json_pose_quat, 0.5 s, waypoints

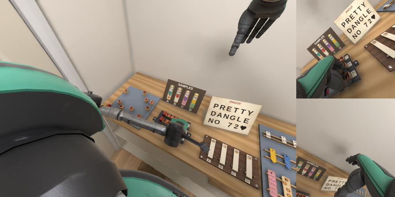R 553 52 1225, 0 0 -100, 100 0 0, 96, tips 15 -12 123, 21 106 124, 4 106 125, -13 107 122, -28 104 102. L 369 87 838, 2 0 -100, -99 -12 -2, 10, tips 15 -27 124, 15 -61 125, 7 -45 63, -10 -42 56, -22 -41 51. Base. Head 37 46. Camera 83 49 1390, 52 42 -74, 60 -80 -3
{"right": {"position": [0.553, 0.052, 1.225], "rotation": [0.001, -0.707, -0.708, 0.000], "gripper": 0.096, "thumb": [0.015, -0.012, 0.123], "index": [0.021, 0.106, 0.124], "middle": [0.004, 0.106, 0.125], "ring": [-0.013, 0.107, 0.122], "little": [-0.028, 0.104, 0.102]}, "left": {"position": [0.369, 0.087, 0.838], "rotation": [0.006, -0.748, 0.664, -0.009], "gripper": 0.010, "thumb": [0.015, -0.027, 0.124], "index": [0.015, -0.061, 0.125], "middle": [0.007, -0.045, 0.063], "ring": [-0.010, -0.042, 0.056], "little": [-0.022, -0.041, 0.051]}, "base": [0.000, 0.000, 0.000], "head": [0.649, 0.801]}

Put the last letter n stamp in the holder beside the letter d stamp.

{"right": {"position": [0.552, 0.052, 1.225]}, "left": {"position": [0.369, 0.086, 0.837], "gripper": 0.015, "thumb": [0.015, -0.024, 0.124], "index": [0.015, -0.065, 0.126], "ring": [-0.010, -0.041, 0.057], "little": [-0.021, -0.041, 0.051]}}
